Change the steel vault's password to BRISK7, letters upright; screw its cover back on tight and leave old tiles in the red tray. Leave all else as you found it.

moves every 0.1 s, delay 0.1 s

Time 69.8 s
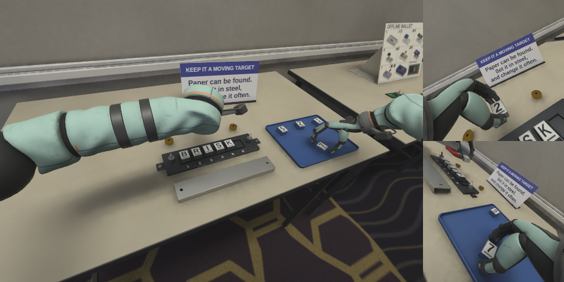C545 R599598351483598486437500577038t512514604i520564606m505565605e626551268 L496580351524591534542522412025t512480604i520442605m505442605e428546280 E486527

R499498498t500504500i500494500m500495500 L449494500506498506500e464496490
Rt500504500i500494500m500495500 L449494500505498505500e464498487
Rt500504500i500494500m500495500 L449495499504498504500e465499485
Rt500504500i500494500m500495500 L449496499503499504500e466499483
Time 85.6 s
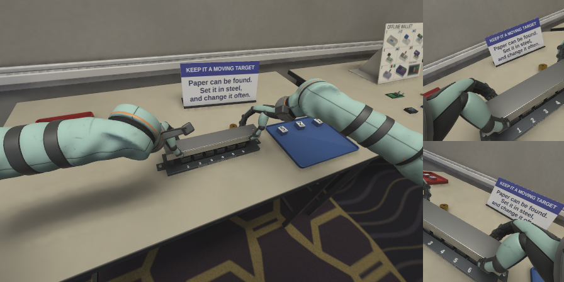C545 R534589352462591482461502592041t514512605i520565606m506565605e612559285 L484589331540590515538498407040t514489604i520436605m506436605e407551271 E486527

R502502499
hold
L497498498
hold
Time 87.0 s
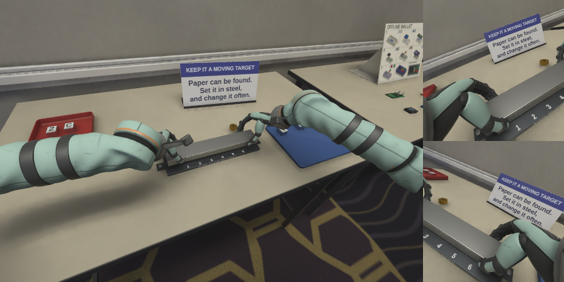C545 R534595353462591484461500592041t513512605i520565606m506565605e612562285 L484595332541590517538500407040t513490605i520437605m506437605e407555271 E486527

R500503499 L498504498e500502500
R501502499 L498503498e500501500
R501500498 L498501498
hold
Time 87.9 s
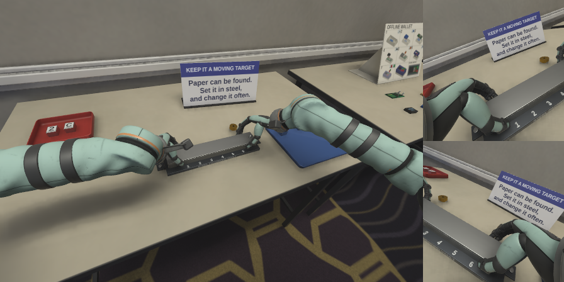C545 R534597353462591484461500592041t513512605i520565606m506565605e612563285 L484597332541590517538500407040t513490605i520437605m505437605e407555271 E486527

hold
R500498498t499517497i499491498m499492498 L499499498t500482497i500508499m499509498
Rt500507499i500496499m500497499 Lt500493499i500503499m500504499
Rt500499500i500501500m500501500 Lt500501500i500499500m500499500
Rt500499500 Lt500501500
Rt500498500i500502500m500502500 Lt500501500i500498500m500498500
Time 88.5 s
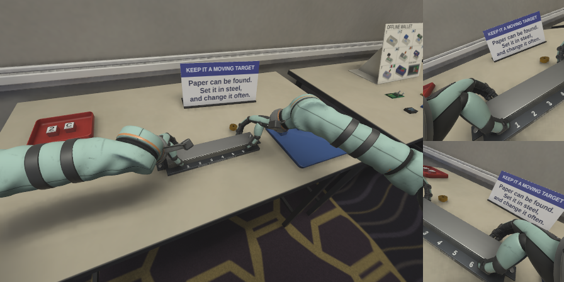C545 R534597353462591484461500592046t513509605i520567605m506567605e612563285 L484597332541590517538500407045t513492604i520434605m505434605e407555271 E486527

Rt500498500i500502500m500502500 Lt500502500i500498500m500498500
Rt500496500i500505500m500505500 Lt500504500i500495500m500495500
Rt500492500i500510500m500509500 Lt500509500i500490500m500489500
Rt499492500i500510500m500510500 Li500489500m500488500
Lt499504500
Li500496500
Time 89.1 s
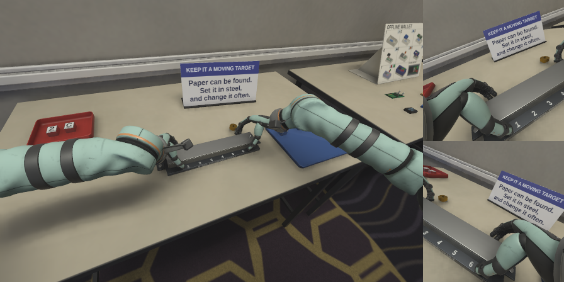C545 R534597353462591484461500592064t513501605i520578606m506577605e612563285 L484597332541590517538500407065t513500605i520423605m505422606e407555271 E486527

Rt500499500
hold
R500489499 L499493499
R500478499t500501500i500499500m500498500 L499486499
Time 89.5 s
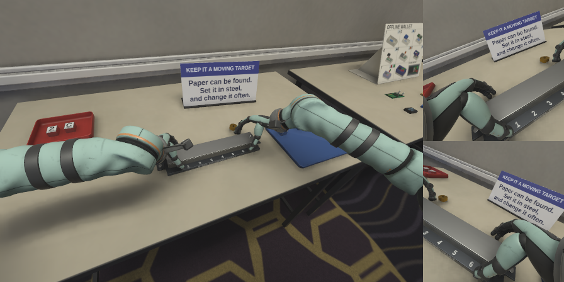C545 R534595353462591484461500592066t513500605i520578606m506578605e612562285 L484596332541590517538500407066t512500605i520422605m505421606e407555271 E486527

R500470502504497498500t500507500i500493500m500493500 L498477499501501501500
R499469504507493496500t500511500i500489500m500489500 L497470500502502502500t500499500i500502500m500501500
R498477507510490495500t500508500i500495500m500497500 L494475502503504505500t500493500i500508500m500507500
R498490508512488494500i499499500m499498500 L491486504505507508500t500489500i500512500m500512500
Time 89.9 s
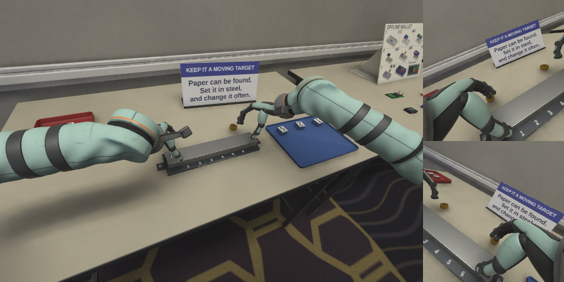C545 R534584355467594490452493588049t513508605i520570606m506570605e611558288 L482586333538591518535504406062t512498605i520424605m505423606e406549271 E486527

R499498509512488493500t500499500i500499500m500499500 L490495505506508509500t500499500i500501500m500501500
R499500509512488493500t500503500i500496500m500496500 L490500505506509509500t500493500i500503500m500503499
R499500508513487493500t500506500i500497500 L490502505507509509500t500498500i500503500m500504500
R499500508513487493500t500500499i500499500m500499500 L489502505507508509500m500505500
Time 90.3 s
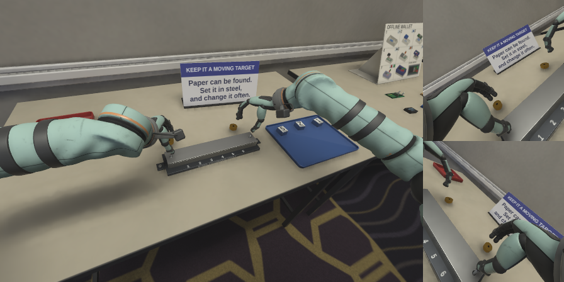C545 R534585360480598504433483572043t513512605i520568606m506568605e608561289 L477586336526594523519519404047t512491605i520432605m505431605e403549269 E486527

R499500508512488494500t500501500i500499500m500499500 L489502504506508509500t500501500i500501500m500501500
R498501508512488494500 L490502505506508509500t501492499i500503500m500503499
R499501508513488493500 L490502505507508509500t500500499i500501500m500501500
R499501509513488493500 L489503505507508509500t500498500i500502500m500502500
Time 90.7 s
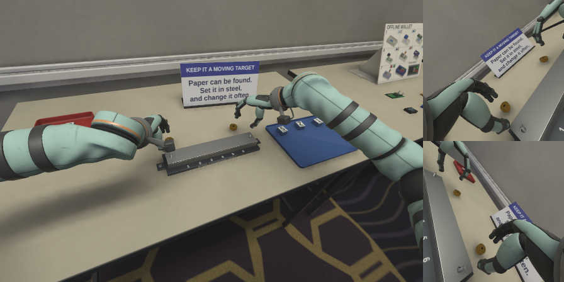C545 R534586365486597518421478557043t513512605i520567606m506567605e606564290 L473588339517594529505528404041t513487604i520434605m505433605e401550267 E486527

R499500508512488494500 L490503504506508509500i500499500
R499500508512488494500 L491502504506508508500
R500501506510490494500 L492501503505506506500
R500500504508492496500 L494501502503504505500
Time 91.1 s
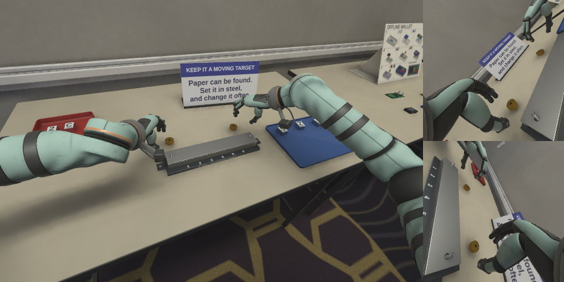C545 R534587369491594532410478538043t513512605i520567606m506567605e603566291 L469589341509593535490536407042t513488605i520433605m505434605e398551265 E486527

R499499502505495498500 L496500501502503503500
R500499500502498499500
R500498499
hold
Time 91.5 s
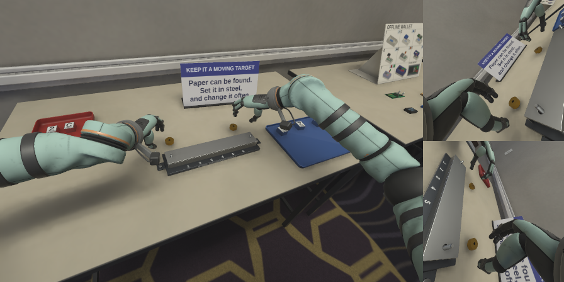C545 R534587370491593536408478532043t513512605i520567606m506567605e603567292 L468590342508593537487537408042t513488605i520433605m505434605e398551265 E486527

hold
R497500500497500499500 L502500502497500501500e506494505
R495503501493500498500 L504502505493500502500
R493505502490500497500 L507502507490500502500
R491506502487501497500 L509503509487500503500
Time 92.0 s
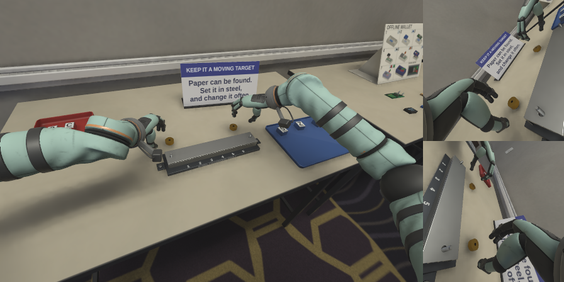C545 R533589371493595529408483534043t513512605i520567606m506567605e599566295 L469591344506595530486530406042t513488605i520433605m505434605e402547268 E486527

R490506503486501496500 L509504511485500503500
R490507503486500496500 L509505511485500503500
R491510502487500497500 L509508509487500503500
R493514501489500497500 L507511507490500502500
